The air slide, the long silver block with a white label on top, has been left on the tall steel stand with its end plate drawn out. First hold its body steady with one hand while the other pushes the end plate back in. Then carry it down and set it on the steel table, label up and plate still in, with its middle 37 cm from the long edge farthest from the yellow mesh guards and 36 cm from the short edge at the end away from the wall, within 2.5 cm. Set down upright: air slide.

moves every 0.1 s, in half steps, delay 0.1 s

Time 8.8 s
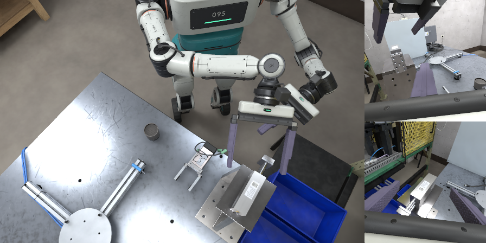C567 R542661281484551416402500518128e483647364 L553680315419512443443500582000e626716412

R499524468506512498500e551494520 L487510485
R497514482503506498500e525490511 L493506493500498500500
hold
hold
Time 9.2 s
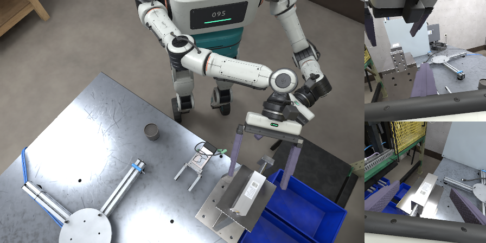C567 R542665275477554419404500527128e495646368 L551682312420512441440500580000e624716411

R502504499
R500506497
R495520486
R490538473
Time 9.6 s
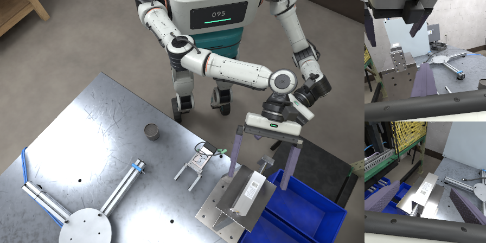C567 R543666275478554419403500526128e495646368 L551682312420512441440500580000e624716411

R490548465
R491550464500500500464
R493542470
R494532477
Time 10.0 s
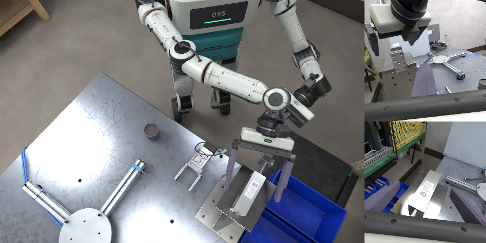C567 R540677267478555419404500527113e497653368 L551682312420512441440500580000e624716411

R496516488
hold
hold
hold
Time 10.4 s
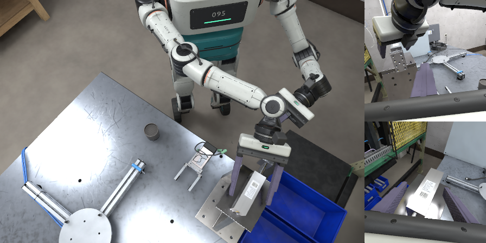C567 R540679265478554419404500526092e498654368 L551682312420512441440500580000e624716411

hold
R500500500500500500472 L498500494
R500500500500500500462 L495498486
L495498484
R500500500500500500460 L495500484
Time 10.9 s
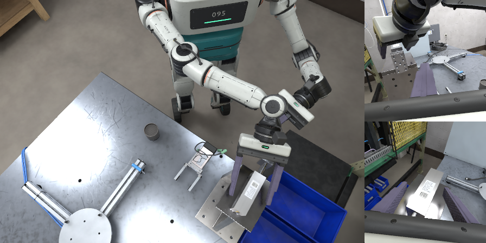C567 R540679265478554419404500526092e497654368 L550682310420512441440500580000e623716410

R500500500500500500460 L497500485
R500500500500500500466 L497500485e487500489
L496500488
R500500500500500500497 L497500490
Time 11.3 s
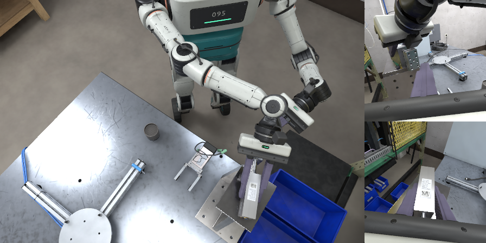C567 R540679265478554419404500527036e498654368 L549682307420512441441500580000e621715407

L498500494
hold
L500500500
R500500500500500500490
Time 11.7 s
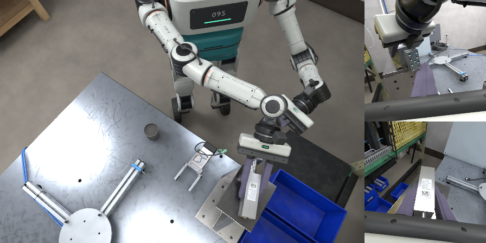C567 R540679265478554419404500526036e497654368 L549682306420512441440500580000e620715406

R500500500500500500490
R500500500500500500490
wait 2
L495500484
L491500470
L488500467
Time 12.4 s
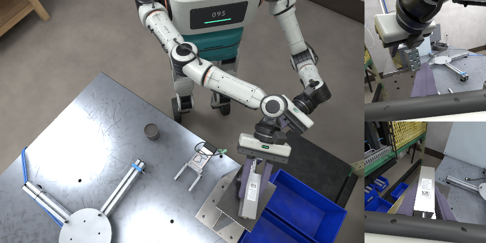C567 R540679265478554419404500526036e497654368 L549682305420512441440500580000e620714405

L489500468
L491500470
L493500470
L493500470
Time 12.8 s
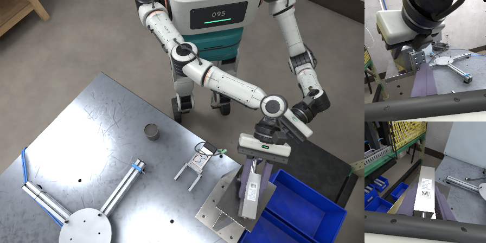C567 R539679265478554419404500526036e497654368 L547682298420512441441500581000e616712400

L494500467
L493500466
L493500466
L494500467
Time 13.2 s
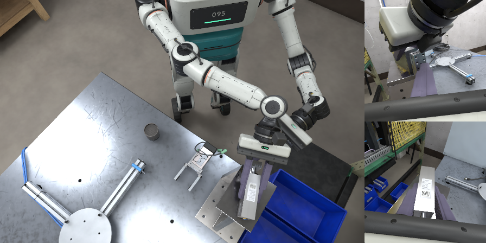C567 R539679265477554419404500527036e498654368 L545682292420512442441500581000e613709396

L494500472
L498500480
hold
hold
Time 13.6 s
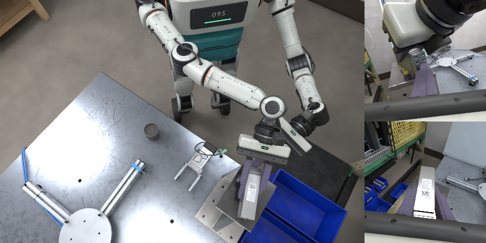C567 R539679265477554419404500527036e498654368 L543682288420512442441500581000e610707393

hold
L515500514
R504498505 L530498538
R487482509 L548494559
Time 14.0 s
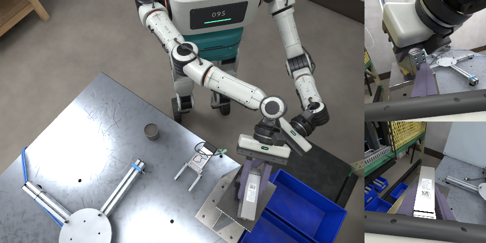C567 R539679265477554419404500527036e498654368 L544682288420512441441500581000e611707394

R465464513 L560492565e548524549
R432460519500500500500 L558490559
R410472528 L552490548500500500540
R395488532500502500500 L544492537500500500540
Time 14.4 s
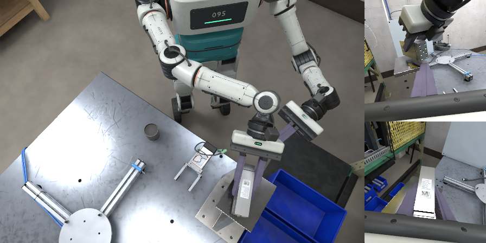C567 R532675268478555419403500526036e485651363 L556681301421512440440500580000e621712404

R392500531500506500500 L536494529500502500540
R393512533500510500500 L520496518500502500540
R393516533498512501500 L507498507500500500540
R392522531498514501500 L501498502500500500540
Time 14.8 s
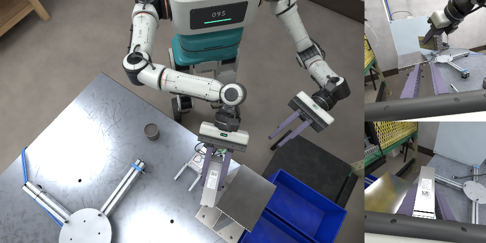C567 R510676275476555420404500529036e459653360 L564680307421512441440500580034e627712409

R392524531500514500500 L500500500500500500540
R395528532500514500500 L500500500500500500540
R395530532500516500500 L498500501500500500535
R397534532500516500500
